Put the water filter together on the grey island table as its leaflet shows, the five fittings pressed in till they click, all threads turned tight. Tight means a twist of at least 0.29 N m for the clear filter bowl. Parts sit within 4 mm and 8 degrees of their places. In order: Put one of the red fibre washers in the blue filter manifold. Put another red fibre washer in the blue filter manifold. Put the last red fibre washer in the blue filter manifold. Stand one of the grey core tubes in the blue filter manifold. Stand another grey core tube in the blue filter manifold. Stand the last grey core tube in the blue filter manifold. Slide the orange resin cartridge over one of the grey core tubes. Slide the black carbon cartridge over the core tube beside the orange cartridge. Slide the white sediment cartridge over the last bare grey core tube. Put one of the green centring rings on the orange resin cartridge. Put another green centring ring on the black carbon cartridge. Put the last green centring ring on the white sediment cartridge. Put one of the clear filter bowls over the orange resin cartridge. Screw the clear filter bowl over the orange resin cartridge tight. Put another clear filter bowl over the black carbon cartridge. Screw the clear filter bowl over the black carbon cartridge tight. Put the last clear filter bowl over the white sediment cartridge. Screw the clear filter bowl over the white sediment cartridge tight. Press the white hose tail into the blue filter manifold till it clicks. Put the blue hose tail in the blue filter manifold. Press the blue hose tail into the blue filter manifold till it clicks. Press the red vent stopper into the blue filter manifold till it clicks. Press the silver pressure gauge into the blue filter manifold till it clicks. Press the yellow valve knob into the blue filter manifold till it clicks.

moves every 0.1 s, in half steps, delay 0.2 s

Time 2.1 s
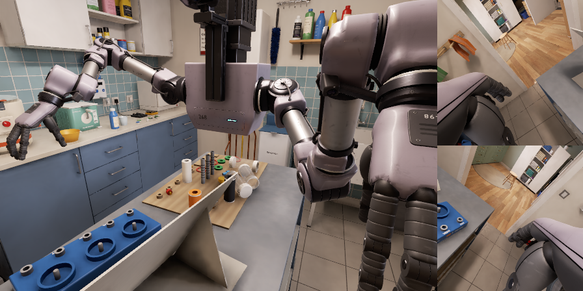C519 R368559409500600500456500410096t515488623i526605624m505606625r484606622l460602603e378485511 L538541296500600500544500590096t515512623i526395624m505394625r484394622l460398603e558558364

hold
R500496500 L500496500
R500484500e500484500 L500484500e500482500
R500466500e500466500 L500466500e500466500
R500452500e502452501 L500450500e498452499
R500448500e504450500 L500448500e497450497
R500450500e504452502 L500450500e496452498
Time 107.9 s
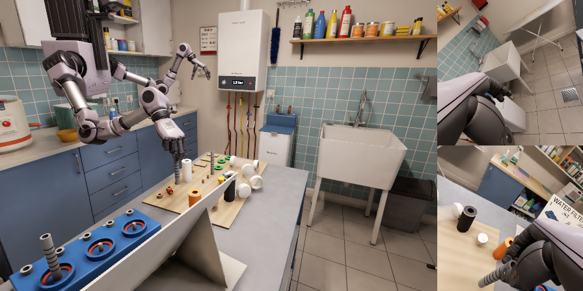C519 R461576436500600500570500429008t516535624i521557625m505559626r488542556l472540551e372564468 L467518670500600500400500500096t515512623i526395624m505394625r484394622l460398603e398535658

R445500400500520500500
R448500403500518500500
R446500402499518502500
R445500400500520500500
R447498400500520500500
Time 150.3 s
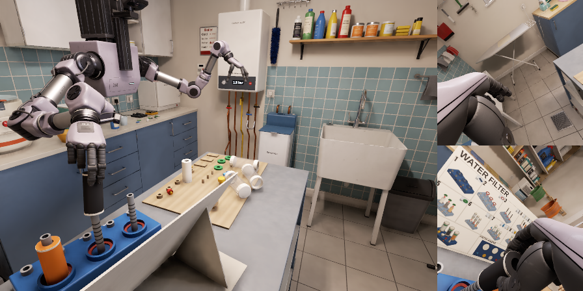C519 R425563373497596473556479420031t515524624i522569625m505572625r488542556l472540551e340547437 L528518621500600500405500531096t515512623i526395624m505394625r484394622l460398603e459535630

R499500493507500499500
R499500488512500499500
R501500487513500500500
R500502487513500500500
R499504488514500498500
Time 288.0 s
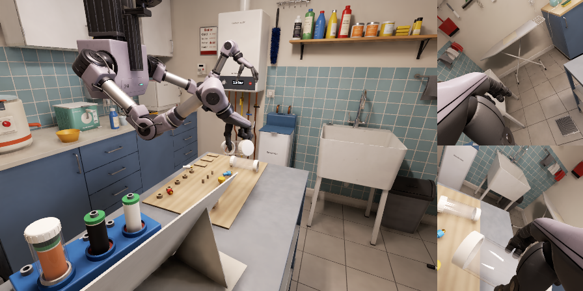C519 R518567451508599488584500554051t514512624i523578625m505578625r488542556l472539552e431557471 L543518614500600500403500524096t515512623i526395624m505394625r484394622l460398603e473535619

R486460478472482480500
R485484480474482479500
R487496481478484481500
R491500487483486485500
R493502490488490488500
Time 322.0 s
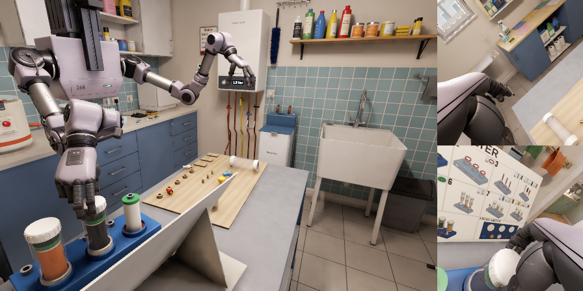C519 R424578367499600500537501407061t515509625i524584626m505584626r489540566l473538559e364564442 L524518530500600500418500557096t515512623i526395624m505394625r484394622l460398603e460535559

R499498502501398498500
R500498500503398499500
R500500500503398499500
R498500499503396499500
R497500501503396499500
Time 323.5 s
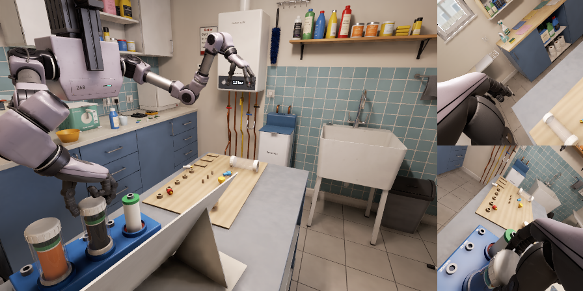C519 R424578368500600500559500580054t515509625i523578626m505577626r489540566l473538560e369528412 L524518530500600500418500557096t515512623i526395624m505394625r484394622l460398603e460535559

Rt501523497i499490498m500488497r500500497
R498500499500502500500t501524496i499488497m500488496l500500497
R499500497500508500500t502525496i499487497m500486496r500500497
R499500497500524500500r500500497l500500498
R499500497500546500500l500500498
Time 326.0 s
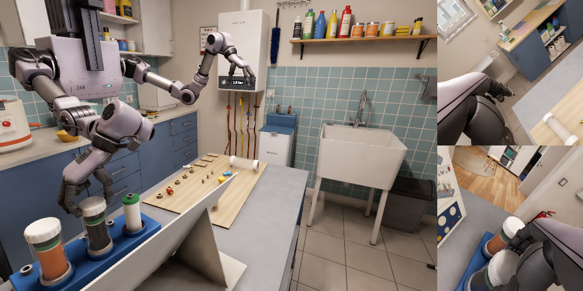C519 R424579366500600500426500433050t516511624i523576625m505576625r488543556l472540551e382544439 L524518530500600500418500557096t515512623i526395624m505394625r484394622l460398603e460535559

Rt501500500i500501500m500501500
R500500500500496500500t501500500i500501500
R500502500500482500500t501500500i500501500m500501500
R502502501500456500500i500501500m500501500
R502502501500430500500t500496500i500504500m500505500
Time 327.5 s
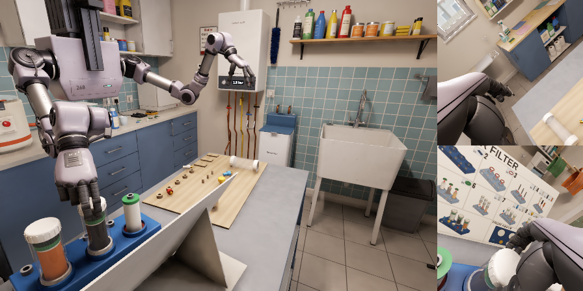C519 R424579367499600500559500420060t515509624i524584625m505584625r489541565l473538559e361565440 L524518530500600500418500557096t515512623i526395624m505394625r484394622l460398603e460535559

R500498500503396499500
R499498502503398499500
R497500501503398499500
R498498499503398499500
R498498499503398499500
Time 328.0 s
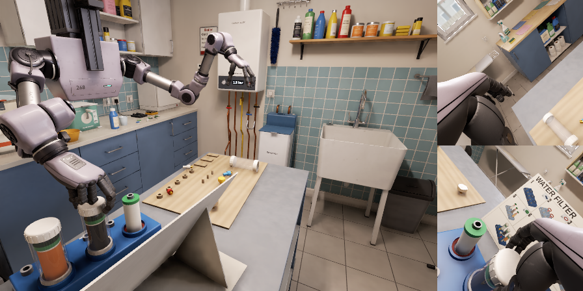C519 R424579367499600499600501501060t515509624i524584625m505584625r489540566l473538559e351559424 L524518530500600500418500557096t515512623i526395624m505394625r484394622l460398603e460535559

R500498500503408499500t500503500i500497500m500497500
R499498502502424501500t500505500i500495500m500495500
R499498502502440501500t500505500i500495500m500495500
R499498502500464500500t500499500i500495500m500495500
Rt500499500i500495500m500499500
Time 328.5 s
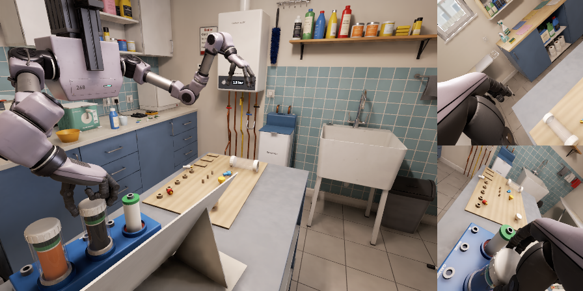C519 R424579368500600500568500573055t515511624i524581625m505581625r489540566l473538559e364537413 L524518530500600500418500557096t515512623i526395624m505394625r484394622l460398603e460535559

R499500502499498502500t500501500i500499500
Rt500511499i500498500m500497499r500500499
Rt501520498i500494499m500492498r500500497l500500498
Rt501525496i499490498m500489497
R500500500500504500500i499489498r500500497l500500497
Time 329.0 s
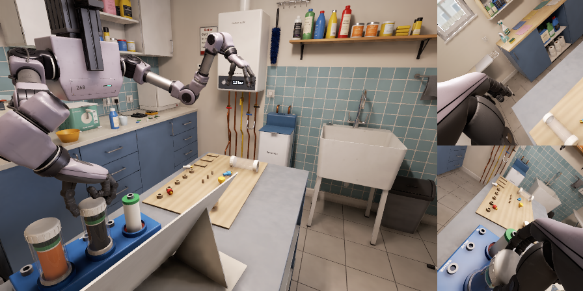C519 R424579368500600500560500580052t515512624i523578625m505579625r489540565l473538559e369527412 L524518530500600500418500557096t515512623i526395624m505394625r484394622l460398603e460535559

R502500501500510500500t502524495i499488498m500487497r500500497
R503500499500532500500t502524496l500500498
R503502499500554500500t503524496r500500497l500500498
R503502499499576497500r500501497l500500498
R503502499501592498500
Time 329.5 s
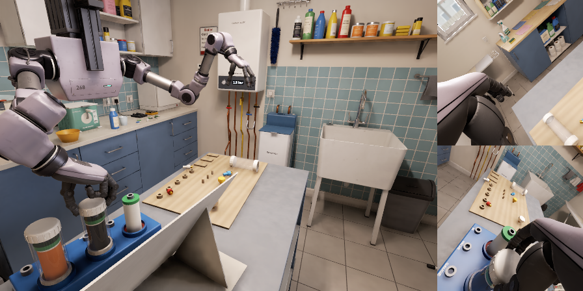C519 R424579368499600500572501569050t515513624i523578625m505578625r489540560l473538555e366534413 L524518530500600500418500557096t515512623i526395624m505394625r484394622l460398603e460535559

R503502499501602498500r500501498l500501498
R501502498500606500500
R501502498498604499500m500489498r500501498l500501498
R502502496498602499500
R502502496498604499500
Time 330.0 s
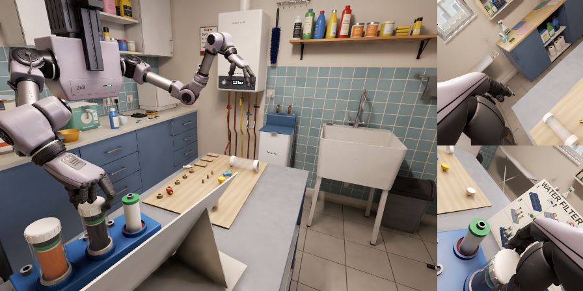C519 R424579367499600500600501492049t515513624i523577625m505578625r488542557l473538553e352558422 L524518530500600500418500557096t515512623i526395624m505394625r484394622l460398603e460535559

R500502496500604500500m500488497r500501500l500501499
R500502496500604500500
R500502496499604502500
R497502497497604501500
R497502497497604501500
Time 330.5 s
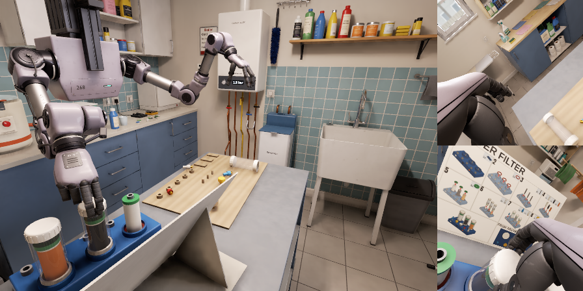C519 R425579367501600501553501415049t516513624i523577625m505577625r488543556l472540551e359565438 L524518530500600500418500557096t515512623i526395624m505394625r484394622l460398603e460535559

R497502497499604502500
R497502497500602504500
R496502498500602504500
R496502498499604502500
R496502498499594502500
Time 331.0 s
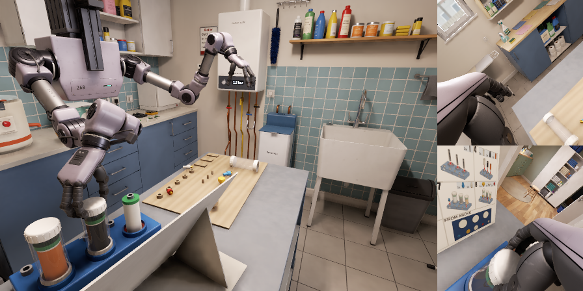C519 R424579367501600501463501407049t516513624i523577625m505577625r488543556l472540551e374556443 L524518530500600500418500557096t515512623i526395624m505394625r484394622l460398603e460535559

R498502499499578502500t501522497i499491499m500491498l500501500
R496500500499548502500t501509499i500496499m500496499
Rt501500500i500501500m500499500l500499500
R497502501502500501500t501500500m500501500l500499500
R498502499502492501500t501500500i500501500
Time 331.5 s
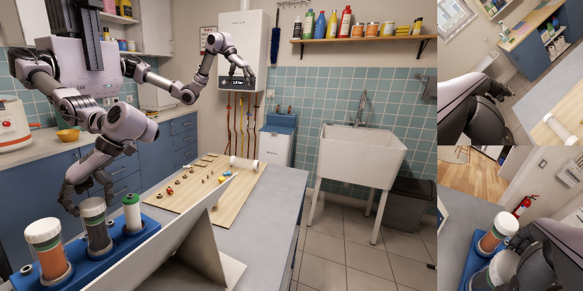C519 R424579366500600499414500449051t514512624i523577625m505578625r488543556l472540551e385534435 L524518530500600500418500557096t515512623i526395624m505394625r484394622l460398603e460535559

R500502500500472500500i500501500m500502500
R500500500500448500500t500499500i500503500m500502500
R499502502500426500500t499497500i501505500m500505500r500499502l500500502
R502500501500412500500i500505500r500498505l500499504
R502502501500404500500t499499500r500497507l501498505
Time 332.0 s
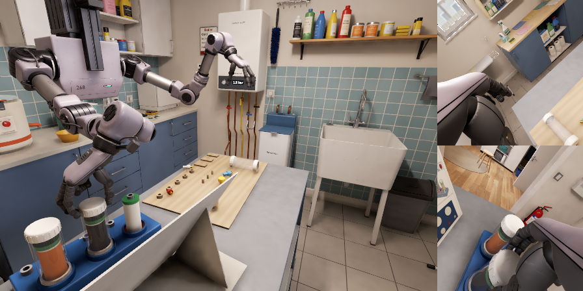C519 R424579366500600500431501428056t516509624i523580625m505580625r488543556l472539551e382542438 L524518530500600500418500557096t515512623i526395624m505394625r484394622l460398603e460535559

R502500501498400499500t500501500r500498507l500498505
R500500500498402499500t500502500m500501500l500499504
R500500500498404499500r500500503l500500503
R502498501500402500500
R502500501500402500500
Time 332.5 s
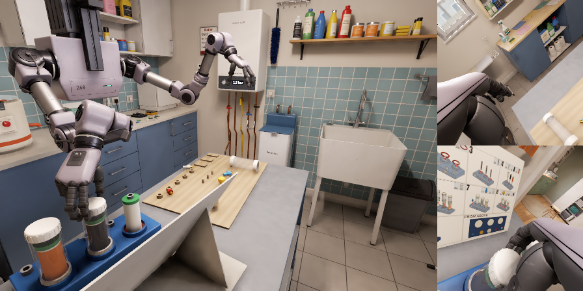C519 R424579367500600500511500401061t515508624i524584625m505584625r489540565l473537558e369561444 L524518530500600500418500557096t515512623i526395624m505394625r484394622l460398603e460535559

R502500501501402498500l500500501
R499500502501402498500
R500498500501400498500
R500498500503400499500
R500498500503400499500
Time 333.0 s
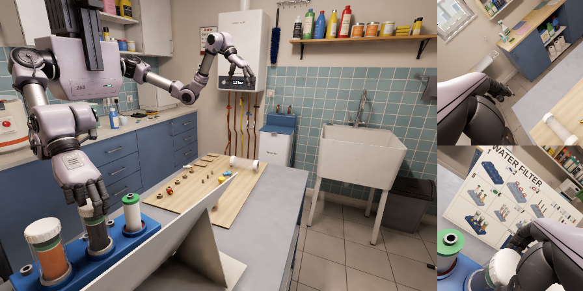C519 R424579367499600499584500445060t515509624i524584625m505584625r489540566l473537560e355565435 L524518530500600500418500557096t515512623i526395624m505394625r484394622l460398603e460535559

R499498502503402499500t500501500i500498500m500499500
R497500501503412499500t500505500i499495500m500496500
R498498499503426499500i499494500m500495500
R500498500503454499500t500505500i500495500m500495500
R500498500502480501500t500499500i500496500m500495500
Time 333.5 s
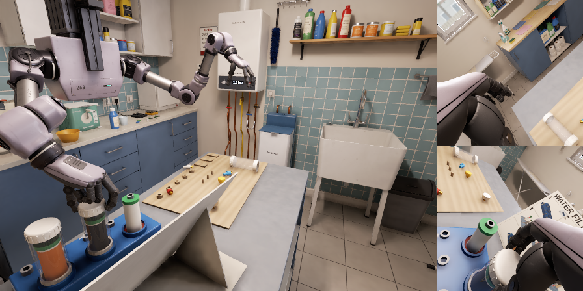C519 R424579368500600499596500527055t515511624i524580625m505582625r489540566l473537560e353554419 L524518530500600500418500557096t515512623i526395624m505394625r484394622l460398603e460535559

Ri500501500m500495500
R500500500500500500500t500504500i500499500m500499500
Rt500514499i500495500m500496499r500500498l500500498
Rt501523497i499490499m500492498r500500497
R500500500500504500500t502532493i499484498m500485496l500500497
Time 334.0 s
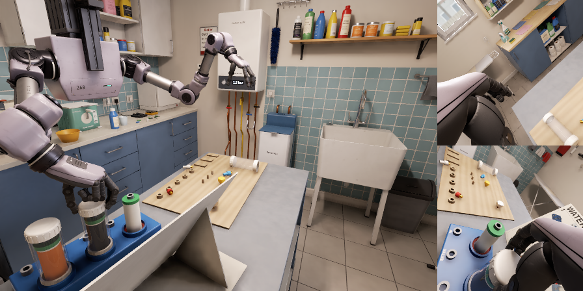C519 R424579368500600500591500541053t516511625i523579625m505579626r489540566l473537560e356549417 L524518530500600500418500557096t515512623i526395624m505394625r484394622l460398603e460535559

R500500500500510500500t502534492i499483497m500484495r500500497
R503500499500528500500t502536491i499481497m500482495r500500497l500500498
R503500499502550501500t503536491l500500498
R501500498500570500500r500500497l500500498
R502502496500586500500i499482496l500500498
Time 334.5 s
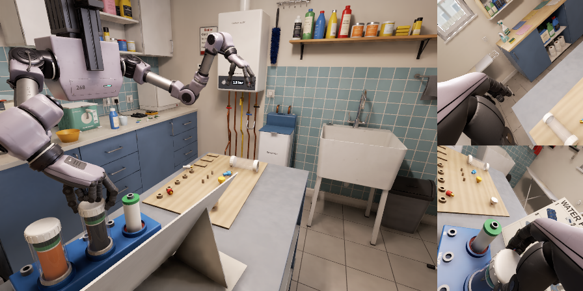C519 R424579368500600500596500528049t515513625i523577625m505578625r489540561l473537556e354551418 L524518530500600500418500557096t515512623i526395624m505394625r484394622l460398603e460535559

R502502496500592500500
R502502496500592500500t504536490r500501498l500501498
R500502496499594502500
R499502497499594502500
R499502497497584501500r500501499l500501499
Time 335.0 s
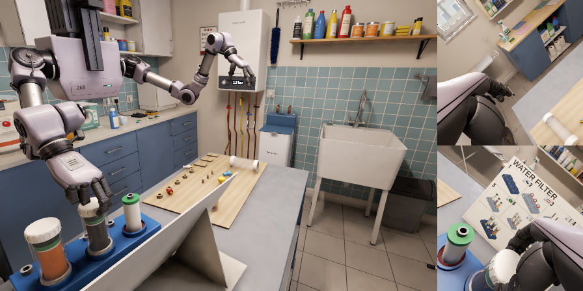C519 R425579367501600501588500452049t515513625i523577625m505577625r488541558l473538553e352563429 L524518530500600500418500557096t515512623i526395624m505394625r484394622l460398603e460535559

R499500497499574502500
R499500497499554502500
R499500497499536502500r500501499l500501499
R497500497499528502500
R497500497499524502500
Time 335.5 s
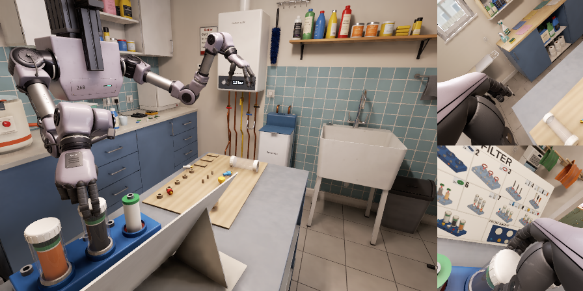C519 R425579367501600500542500409049t514513624i523577625m505578625r488542556l472539552e362565441 L524518530500600500418500557096t515512623i526395624m505394625r484394622l460398603e460535559

R496500498499520502500
R498500499500496500500t508537491
hold
hold
hold
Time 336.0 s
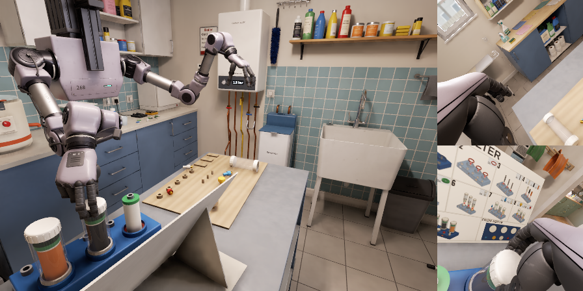C519 R425579367501600500533499406049t513513624i523576625m505578625r488543556l472540551e364564443 L524518530500600500418500557096t515512623i526395624m505394625r484394622l460398603e460535559

hold
R498500499500510500500
R498500499500516500500
R498500499500514500500
Rt509537490
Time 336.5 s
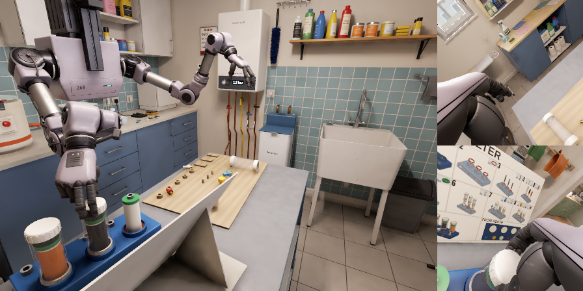C519 R425579367501600500530500405049t513513624i523576625m505578625r488543556l472540551e364564443 L524518530500600500418500557096t515512623i526395624m505394625r484394622l460398603e460535559

hold
hold
R500500500500500500500t511537490
hold
hold
hold
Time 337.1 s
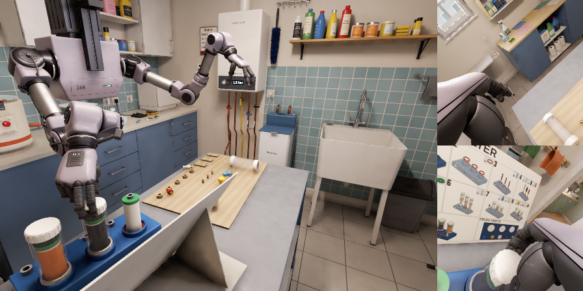C519 R425579367501600500527499404049t512513624i523576625m505578625r488543556l472540551e365564443 L524518530500600500418500557096t515512623i526395624m505394625r484394622l460398603e460535559

R498500499t507523496i499490498m500489497
R498500499500504500500t501504500i500498500m500498500
R498500499501506503500t500499500i500501500m500501500
hold
R500500500t501500500i500501500m500501500
Rt501500500m500501500
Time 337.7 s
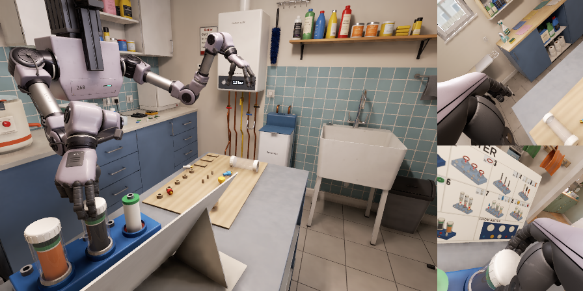C519 R425579367500600500526500404053t513511624i523578625m505579626r488543556l472540551e365564443 L524518530500600500418500557096t515512623i526395624m505394625r484394622l460398603e460535559

Rt500497500i500504500m500504500
Rt501494500i501508500m500507500r500498504l500499503
Rt501496500m500505500r500497506l501498505
Rt501500500i500503500m500502500r500497507l501498506
Rt501502500r500499506l500499505
Ri500499500r500500504
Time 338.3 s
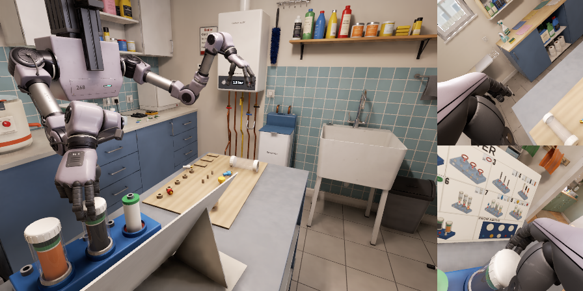C519 R425579367500600500526500403064t514506624i524585625m505585626r488541559l473539554e365563443 L524518530500600500418500557096t515512623i526395624m505394625r484394622l460398603e460535559

R500494500l500500502
R500484500t500501500r500500501
R501466498r500500501
R501444498501504498500
R499434497500510496500t500498500i500502500m500502500
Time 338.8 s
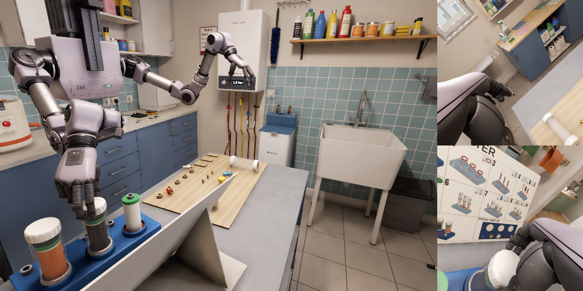C519 R425578367500600500526500403063t515508624i524585625m505585626r489540565l473538559e366563443 L524518530500600500418500557096t515512623i526395624m505394625r484394622l460398603e460535559

R500442496500520496500
R503464495503528495500
R503480493502534492500
R502494492502534492500
R499502493501534494500
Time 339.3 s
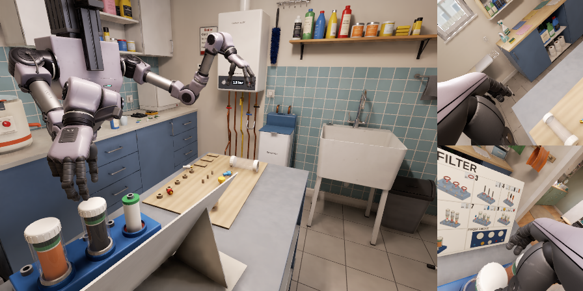C519 R425564366504600500512500401065t515507624i524587625m505587626r489540566l473538559e371557440 L524518530500600500418500557096t515512623i526395624m505394625r484394622l460398603e460535559

R501500494498528495500
R502500496498520495500
R501500498499512497500
hold
hold
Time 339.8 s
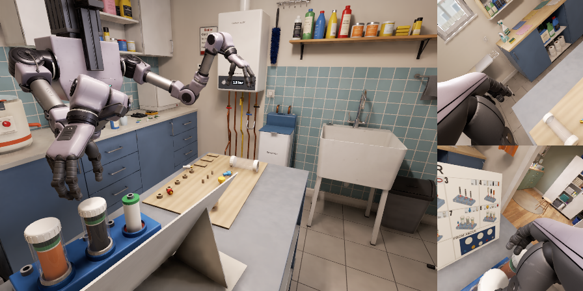C519 R426563364510599498485500401066t515506624i524587625m505587626r489540566l473538559e373555440 L524518530500600500418500557096t515512623i526395624m505394625r484394622l460398603e460535559

hold
B500503500
B500508501
B500516502
B500523504
B500531505
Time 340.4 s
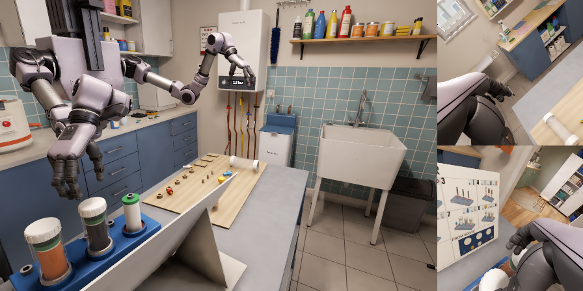C519 R426563365510599498483500401066t515506624i524587625m505587626r489540566l473538559e375554441 L524518531500600500418500557096t515512623i526395624m505394625r484394622l460398603e461535560

B500537505
B500543506
B500548507
B499554508
B499559508
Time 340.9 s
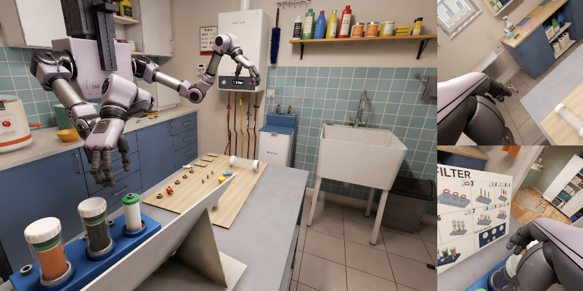C519 R439563380510599498485500401066t515506624i524587625m505587626r489540566l473538559e386555456 L534518548500600500417500556096t515512623i526395624m505394625r484394622l460398603e470535576

B499564509
B500567509
B500570510
B500572510
B499572510
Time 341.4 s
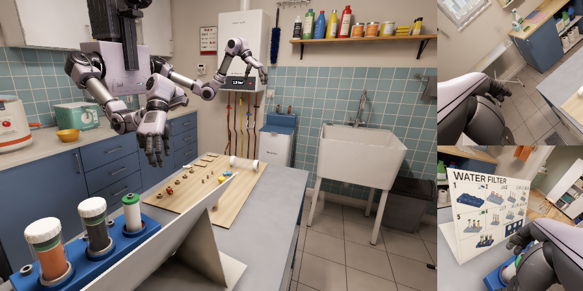C519 R461563410510599498488500401066t515506624i524587625m505587626r489540566l473538559e405554483 L551518580500600500415500553096t515512623i526395624m505394625r484394622l460398603e486535607

B499574510
B499575511
B499574510
B499574510
B500572510
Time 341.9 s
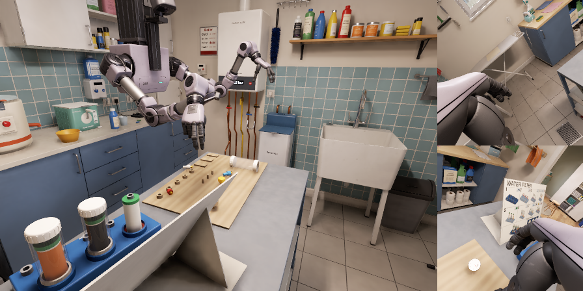C519 R487564447510599499492500400066t515506624i524587625m505587626r489540566l473538559e429555518 L570518620500600500413500550096t515512623i526395624m505394625r484394622l460398603e504535644

B500568510
B500563509
B499561509
B499556508
B500550507
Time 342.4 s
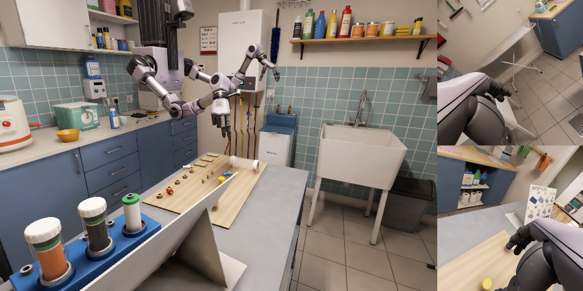C519 R510563482510599499496500400066t515506624i524587625m505587626r489540566l473538559e450554551 L588518659500600500412500547096t515512623i526395624m505394625r484394622l460398603e521535680

B500544506
B500539505
B500533505
B500526504
B500519503
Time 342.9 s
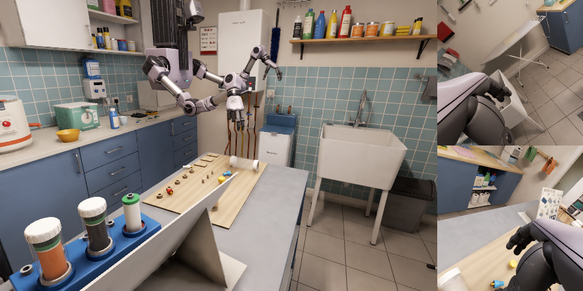C519 R526563508510599499498500400066t515506624i524587625m505587626r489540566l473538559e464554575 L599518686500600500410500545096t515512623i526395624m505394625r484394622l460398603e531535706

B500511501
hold
hold
hold
hold
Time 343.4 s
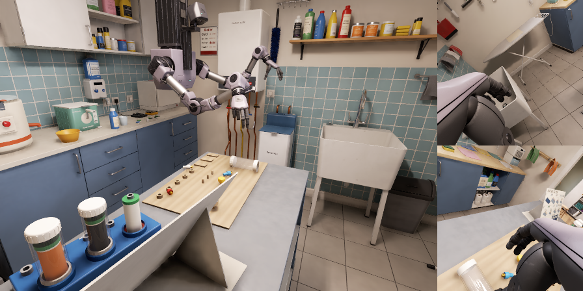C519 R531563517510599500499500400066t515506624i524587625m505587626r489540566l473538559e468555584 L602518696500600500410500544096t515512623i526395624m505394625r484394622l460398603e535535715

hold
R501502498500504500500
R499506497499508497500
R500520496500516496500
R501540494501524494500
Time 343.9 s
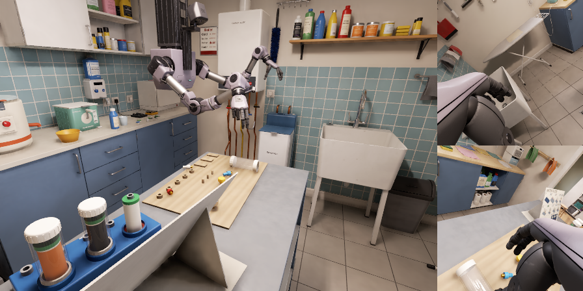C519 R531564516511599499497500400066t515506624i524587625m505587626r489540566l473538559e468554583 L602518695500600500410500544096t515512623i526395624m505394625r484394622l460398603e535535715

R502566492500530491500
R500586491498534490500
R499598493497532492500
R502602492497530492500
R501598494498524495500
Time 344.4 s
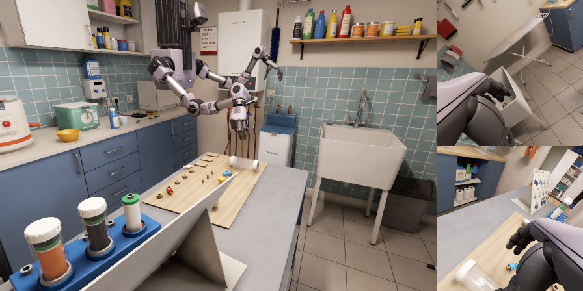C519 R531579514517598495473500404066t515506624i524587625m505587626r489540566l473538559e466557585 L602518696500600500410500544096t515512623i526395624m505394625r484394622l460398603e535535715

R500582496498516495500
R498558499
R498536499
R500518500
hold
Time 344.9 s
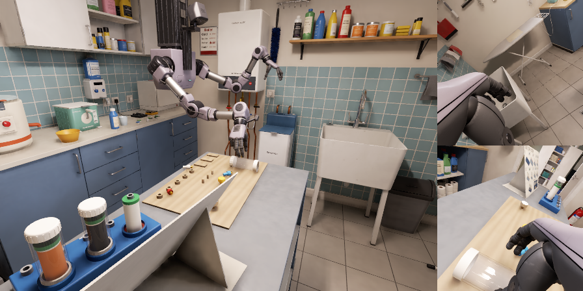C519 R531600513520598491459500409066t515506624i524587625m505587626r489540566l473538559e465559586 L602518696500600500410500544096t515512623i526395624m505394625r484394622l460398603e535535715

hold
hold
R500508500500502500500
R500518500
R498532499499502497500
R498540499
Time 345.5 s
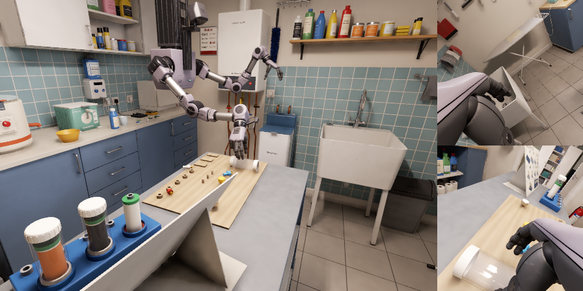C519 R531603513520598491458500409066t515506624i524587625m505587626r489540566l473538559e464559586 L602518695500600500410500544096t515512623i526395624m505394625r484394622l460398603e535535715

R498540499
R501532498t500502500i500498500m500498500
R500522500t500505500i500495500m500495500
R500514500
R500506500t500505500i500495500m500495500
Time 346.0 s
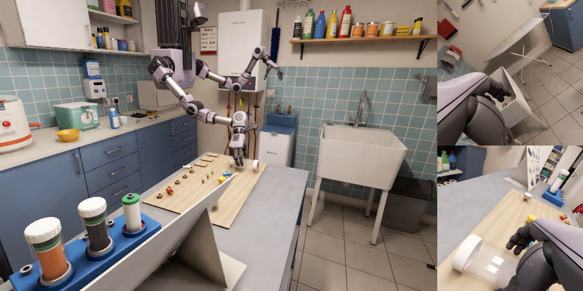C519 R531612513521597490458500409064t515507624i524586625m505586626r489540566l473538559e464560586 L602518696500600500410500544096t515512623i526395624m505394625r484394622l460398603e535535715

Rt500504500i500495500m500495500
Rt500504500i500495500m500495500
Rt501505500i500498500m500497499
Rt502518498i499493499m500492498r500501498l500500498
Rt503530494i499487498m500487496r500500497
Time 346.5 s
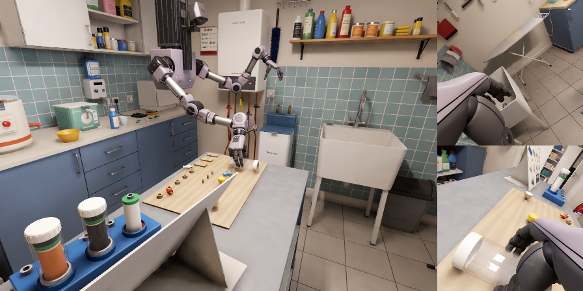C519 R531613513521597490458500409054t515512624i524580626m505581626r489540566l473538559e464560586 L602518695500600500410500544096t515512623i526395624m505394625r484394622l460398603e535535715

R500498500t503532493i499485498m500485496r500500497l500500497
R500488500t503533492i499483497m500483495r500500497
R500472500r500500497l500500498
R502442501499496502500r500500497l500500498
R502416501500492504500m500483496r500500497l500500498
R503400499503484508500
